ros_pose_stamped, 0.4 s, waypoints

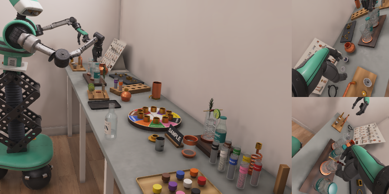R 551 -69 167, 2 0 -100, 5 100 0, 7, tips 17 31 106, 18 63 108, 6 43 73, -10 42 64, -22 41 57. L 520 359 243, 0 -1 -100, -82 57 -1, 52, tips 15 -13 124, 24 -80 125, 6 -80 125, -10 -40 66, -21 -39 59. Base. Camera 178 -2134 568, 35 89 -30, 94 -34 7
right_pose: {position: {x: 0.5511, y: -0.0691, z: 0.1673}, orientation: {x: 0.027, y: 1.000, z: -0.001, w: 0.009}}
right_gripper: {position: 0.0072}
right_thumb: {thumb_x: 0.0172, thumb_y: 0.0309, thumb_z: 0.1063}
right_index: {index_x: 0.0177, index_y: 0.0630, index_z: 0.1081}
right_middle: {middle_x: 0.0065, middle_y: 0.0432, middle_z: 0.0731}
right_ring: {ring_x: -0.0103, ring_y: 0.0418, ring_z: 0.0635}
right_little: {little_x: -0.0223, little_y: 0.0405, little_z: 0.0574}
left_pose: {position: {x: 0.5199, y: 0.3589, z: 0.2429}, orientation: {x: 0.461, y: -0.887, z: 0.007, w: 0.003}}
left_gripper: {position: 0.0517}
left_thumb: {thumb_x: 0.0146, thumb_y: -0.0133, thumb_z: 0.1242}
left_index: {index_x: 0.0238, index_y: -0.0800, index_z: 0.1252}
left_middle: {middle_x: 0.0065, middle_y: -0.0800, middle_z: 0.1253}
left_ring: {ring_x: -0.0098, ring_y: -0.0401, ring_z: 0.0656}
left_little: {little_x: -0.0212, little_y: -0.0390, little_z: 0.0594}
base: {forward: 0.0000, left: 0.0000, turn_left: 0.000}

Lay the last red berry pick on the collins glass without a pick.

right_pose: {position: {x: 0.5370, y: -0.1133, z: 0.1882}, orientation: {x: 0.027, y: 1.000, z: -0.001, w: 0.009}}
right_gripper: {position: 0.0089}
right_thumb: {thumb_x: 0.0172, thumb_y: 0.0300, thumb_z: 0.1063}
right_index: {index_x: 0.0177, index_y: 0.0645, index_z: 0.1074}
right_middle: {middle_x: 0.0064, middle_y: 0.0433, middle_z: 0.0735}
right_ring: {ring_x: -0.0103, ring_y: 0.0408, ring_z: 0.0645}
right_little: {little_x: -0.0217, little_y: 0.0394, little_z: 0.0590}
left_pose: {position: {x: 0.5197, y: 0.3591, z: 0.2432}, orientation: {x: 0.461, y: -0.887, z: 0.007, w: 0.003}}
left_gripper: {position: 0.0520}
left_thumb: {thumb_x: 0.0147, thumb_y: -0.0130, thumb_z: 0.1242}
left_index: {index_x: 0.0237, index_y: -0.0802, index_z: 0.1252}
left_middle: {middle_x: 0.0065, middle_y: -0.0801, middle_z: 0.1252}
left_ring: {ring_x: -0.0099, ring_y: -0.0402, ring_z: 0.0658}
left_little: {little_x: -0.0210, little_y: -0.0396, little_z: 0.0586}
